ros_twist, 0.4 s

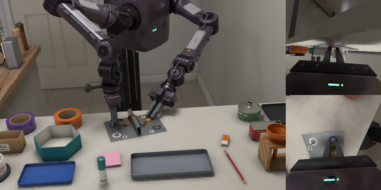R 249 -511 34, 0 0 -100, -78 63 0, 15. L 345 -394 18, -5 -86 -50, 100 -6 -1, 15. Camera 1049 -1385 723, -53 72 -45, 81 58 -5

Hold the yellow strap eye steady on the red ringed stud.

right_twist: {linear: {x: -0.001, y: 0.002, z: -0.024}, angular: {x: 0.00, y: 0.00, z: 0.00}}
right_gripper: {position: 0.000}
left_twist: {linear: {x: 0.000, y: 0.000, z: 0.000}, angular: {x: 0.00, y: 0.00, z: 0.00}}
left_gripper: {position: 0.000}
